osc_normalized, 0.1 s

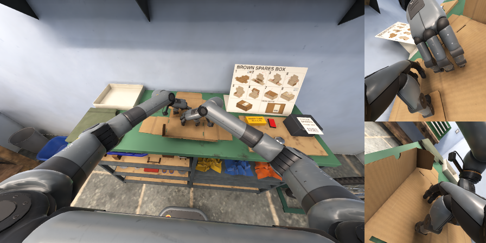R 601 -10 19, 19 1 -98, 10 99 3, 64, tips 15 6 123, 27 88 124, 6 86 125, -16 87 121. L 701 46 15, 25 -6 -97, -28 95 -14, 28, tips 17 -15 108, 27 -77 109, 6 -44 75, -13 -40 67. Base. Head 4 50. Camera 122 6 608, 64 5 -76, 7 -100 0

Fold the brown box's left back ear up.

[-0.003, -0.014, 0.084, 0.000, 0.010, -0.007, -0.31, 0.000, 0.000, 0.000, 0.000, 0.009, -0.001, 0.000, 0.008, 0.000, 0.000, 0.000, 0.000, -0.016, 0.018, 0.068, 0.022, 0.005, -0.042, 0.41, 0.000, 0.000, 0.000, 0.000, 0.000, 0.000, 0.000, 0.000, 0.000, 0.000, 0.000, 0.000, 0.000, 0.000, 0.000, 0.000, 0.000]
